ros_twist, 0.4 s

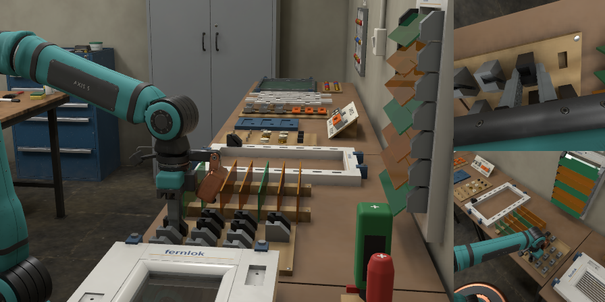R 451 -246 36, 0 0 -100, 30 96 0, 21. Base. Camera 393 -1343 483, 14 96 -26, 99 -15 -1

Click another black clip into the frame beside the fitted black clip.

twist: {linear: {x: 0.003, y: 0.005, z: 0.119}, angular: {x: 0.00, y: 0.00, z: 0.00}}
gripper: {position: 0.000}
cmd_vel: {linear: {x: 0.000, y: 0.000}, angular: {z: 0.000}}
